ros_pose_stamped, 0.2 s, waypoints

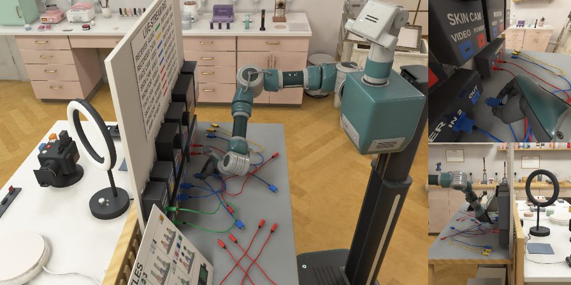R 598 -93 53, 60 -13 -79, -20 -98 1, 7, tips 16 32 124, 15 63 125, 7 45 63, -10 43 56, -22 41 51. Base. Camera 644 990 972, -7 -81 -58, -99 11 -3
pose: {position: {x: 0.5982, y: -0.0933, z: 0.0529}, orientation: {x: 0.941, y: -0.096, z: 0.322, w: 0.037}}
gripper: {position: 0.0066}
thumb: {thumb_x: 0.0159, thumb_y: 0.0321, thumb_z: 0.1237}
index: {index_x: 0.0153, index_y: 0.0626, index_z: 0.1251}
middle: {middle_x: 0.0069, middle_y: 0.0449, middle_z: 0.0628}
ring: {ring_x: -0.0101, ring_y: 0.0432, ring_z: 0.0557}
little: {little_x: -0.0218, little_y: 0.0413, little_z: 0.0510}
base: {forward: 0.0000, left: 0.0000, turn_left: 0.000}

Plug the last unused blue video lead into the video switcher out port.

pose: {position: {x: 0.6107, y: -0.0955, z: 0.0547}, orientation: {x: 0.934, y: -0.107, z: 0.337, w: 0.058}}
gripper: {position: 0.0000}
thumb: {thumb_x: 0.0167, thumb_y: 0.0400, thumb_z: 0.1213}
index: {index_x: 0.0165, index_y: 0.0534, index_z: 0.1226}
middle: {middle_x: 0.0068, middle_y: 0.0451, middle_z: 0.0630}
ring: {ring_x: -0.0102, ring_y: 0.0435, ring_z: 0.0555}
little: {little_x: -0.0214, little_y: 0.0413, little_z: 0.0510}
